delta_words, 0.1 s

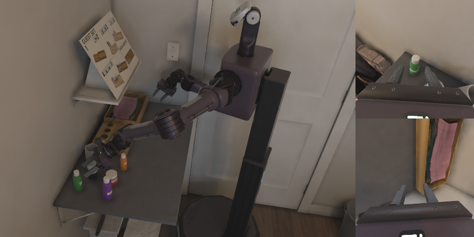R -44 1042 1710, -51 83 21, -85 -53 3, 45. L -332 1049 1065, -74 61 -28, -35 0 94, 56. Base. Camera 1160, 4 57 82, 100 -7 0

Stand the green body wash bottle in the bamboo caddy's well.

R right 0 tipaway 0 L left 1 down 1 tipaway 0 B500500500
